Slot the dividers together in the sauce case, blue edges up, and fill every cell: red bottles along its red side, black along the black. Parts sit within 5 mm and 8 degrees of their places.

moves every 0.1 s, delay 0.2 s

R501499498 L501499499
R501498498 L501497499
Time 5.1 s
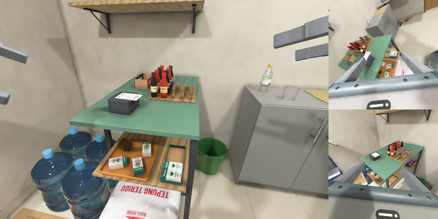C527 R567513340440535572580524554128e644566283 L421527336571552548528542413128e348572294 E518526

R501495498e500496500 L501494499e500495500
R500490499e500492500 L500489498e500491500
R500484499e500486500 L500484498e500485500
R500479499e499481501 L500479498e500480500
R501473498e499475501 L501473498e499473498
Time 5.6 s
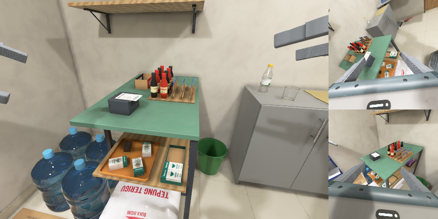C527 R567513340440535572580524554128e644565283 L421527336571552548528541413128e348572293 E518526

R501469498e499471502 L501468498e499469498
R501467498e499469501 L501467498e500467498
R501468498e499470501 L501467498e500469500
R501468499e500470500 L501468499e500469500
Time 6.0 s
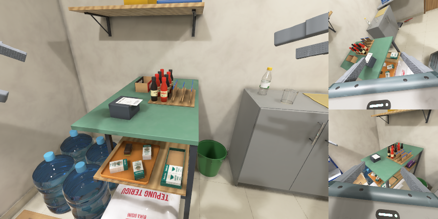C527 R567512340440535572580524554128e644564283 L421526336571552548528541413128e347571293 E518526

R501469499e500471500 L501469499e500470500
R501470499e500472500 L501470499e500471500
R501472498e500474500 L501472498e501472500
R501470498e500472500 L501469498e500471500
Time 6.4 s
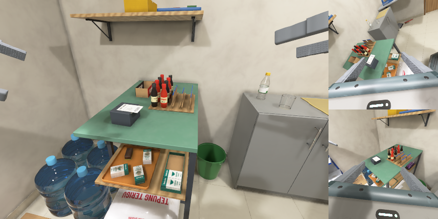C527 R567512340440535572580524554128e644564283 L421525336571552548528541413128e347570293 E518526

R501469498e500471500 L501469498e500470500
R501469498e500471500 L500469499e500471500
R500470498e500472501 L500470499e500471500
R500470499e500471501 L500469499e500470500
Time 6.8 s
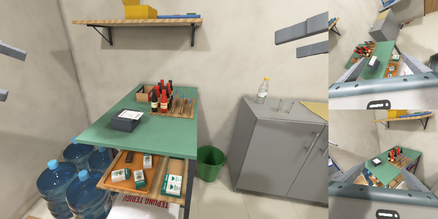C527 R567512340440535572580524554128e644564283 L421525336571552548528541413128e347570293 E518526

R500469499e500471501 L501469498e500470500
R501469499e500471500 L501468498e500470501
R501472498e500474500 L501472498e500474500
R501474498e500476500 L501474498e500476500
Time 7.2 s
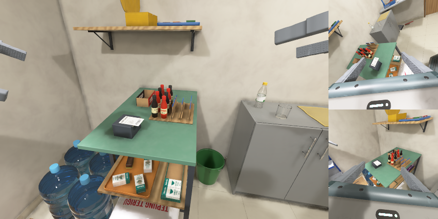C527 R567512340440535572580524554128e644564283 L421526336571552548528541413128e347571293 E518526

R501473498e500475501 L501473499e500473500
R501471498e500474500 L501471498e500473500
R501470498e500472500 L501470498e500471500
R501472498e500474500 L501471498e500472500
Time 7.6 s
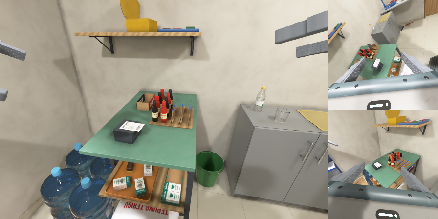C527 R567512340440535572580524554128e644564283 L421526336571552548528541413128e347571293 E518526

R501472498e500474500 L501472498e500473500
R501474498e500476501 L501473499e500474501
R501475499e500477501 L501475498e500476501
R501477498e500479501 L501477498e500478500
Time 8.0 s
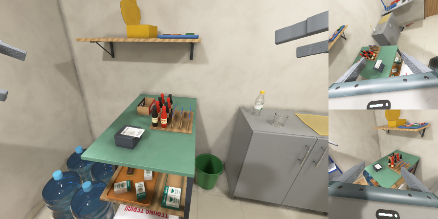C527 R567512340440535572580524554128e644564283 L421525336571552548528541413128e347570293 E518526

R501477499e500479500 L501477498e501478501
R501478498e501480499 L501478498e501481502
R501482498e501484499 L500482498e502483503
R501488498 L500487498
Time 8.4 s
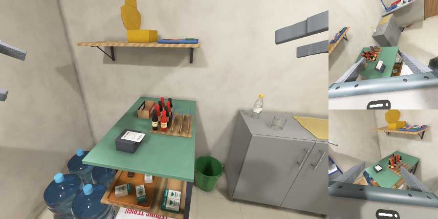C527 R567512340440535572580524554128e644564283 L421526336571552548528541413128e348570293 E518526

R500493498
L501496499
hold
hold
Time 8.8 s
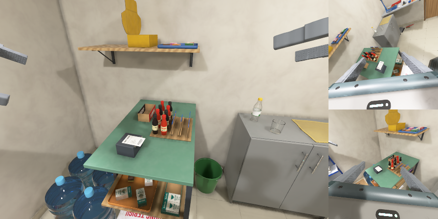C527 R567514340441535572580524554128e644566283 L421528336571552548528541413128e348573294 E518526

hold
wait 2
L501500501
L502503504499499499500
L503508508497499498500
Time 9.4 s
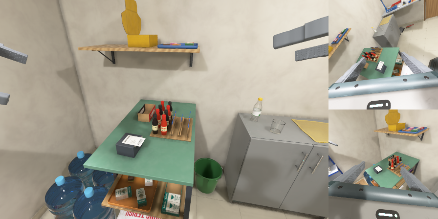C527 R567514340441535572580524554128e644566283 L421528336571552548528541413128e348573293 E518526

L504512512495498498500e504511508
L505516517494498497500
L507520521493497497500
L510524525492497496500e508519512
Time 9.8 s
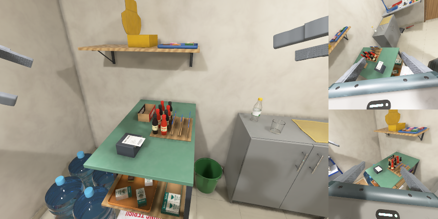C527 R567513340441535572580524554128e644566283 L422532341572552546531536412128e349576295 E518526

L513529528491497496500e511522516
L517533530490497496500e514525520
L522537532489497496500e516526521
L527540533488498497500e518527523
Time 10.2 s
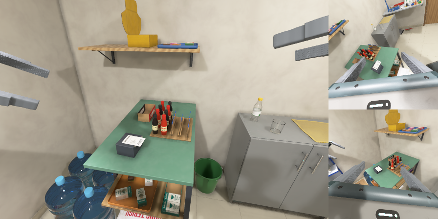C527 R567513340441535572580524554128e644566283 L425540349572554544534527410128e352582300 E518526

L532543534488498497500e521528525
L538546533488499497500e524529526
L545549531488499498500e527529528
L551550529488500499500e530528530
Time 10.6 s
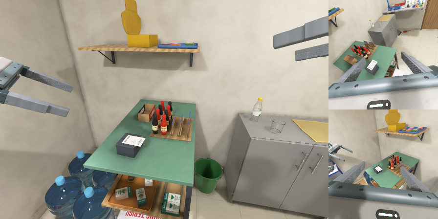C527 R567514340441535572580524554128e644566283 L434554361573557538537513408128e358591307 E518526

L558550526488500500500e534528532
L563550522489501501500e537526533
L569549517490502501500e540524533
L573548512491503502500
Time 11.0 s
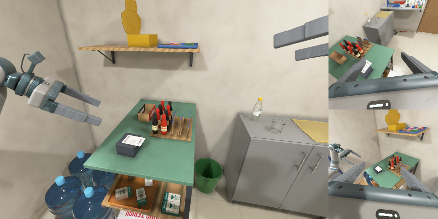C527 R567514340441535572580524554128e644566283 L451571370574561529537499407128e368600317 E518526

R501499498 L577547506492504503500
L579545501493505504500e548516534
L581543495494506505500e549513533
L580540490495506506500e550509532
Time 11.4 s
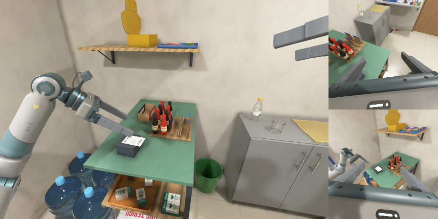C527 R567513340441535572580524554128e644565283 L478589373572566519533490406128e382607327 E518526

L579537485497506506500e550507530
L576535481499506506500e550506527
L572532477500507507500e549502526
L567530474501507507500e547500523
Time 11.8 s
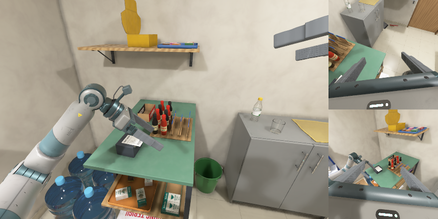C527 R567514339441535572580524554128e643565282 L500600370569571512528489405128e397609337 E518526

L562527473501507506500e545498521
L557525472502507506500e542497518
L551523472503506506500e540496516
L545521472503506505500e537495514
